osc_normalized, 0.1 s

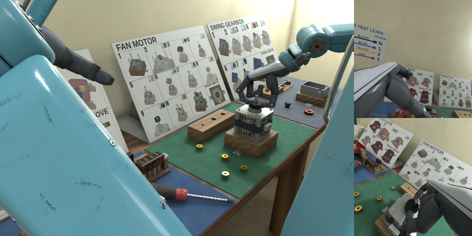R 429 -228 118, -5 25 -97, 98 22 0, 18, tips 17 24 107, 18 68 108, 7 45 63. L 357 351 372, 32 -80 -50, -95 -30 -13, 96, tips 15 12 123, 21 -106 124, 4 -106 125. Base. Camera 6 528 484, 62 -65 -43, -72 -69 2

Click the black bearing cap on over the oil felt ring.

[0.000, 0.000, -0.010, 0.000, 0.000, 0.000, 0.95, 0.001, 0.006, -0.003, 0.001, -0.006, -0.003, 0.000, 0.000, 0.000, 0.000, 0.000, 0.000, 0.000, 0.000, 0.000, -1.00, 0.000, 0.000, 0.000, 0.000, 0.000, 0.000, 0.000, 0.000, 0.000, 0.000, 0.000, 0.000]
